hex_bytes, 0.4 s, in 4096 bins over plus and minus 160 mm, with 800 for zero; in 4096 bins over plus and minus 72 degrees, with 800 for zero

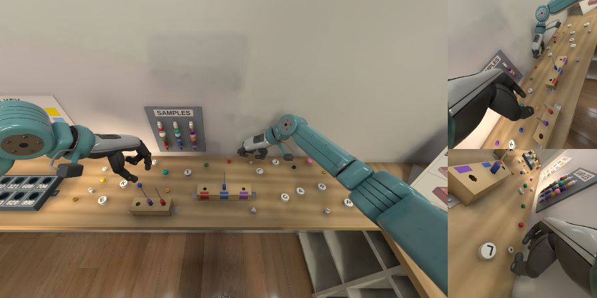R 111 520 473, 3 98 21, -98 -1 18, 13, tips 17 27 106, 18 67 108, 7 43 74. L -213 355 273, 12 99 -7, -50 0 -86, 15, tips 15 -26 125, 15 -68 126, 7 -44 74. Base. Head 0 45. Camera 548, 0 71 71, 100 0 0

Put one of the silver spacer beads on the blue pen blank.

800800800800800800DC58008008008008008008008008006CF898B93800800800D8F800800800800800800800800800800800800800800
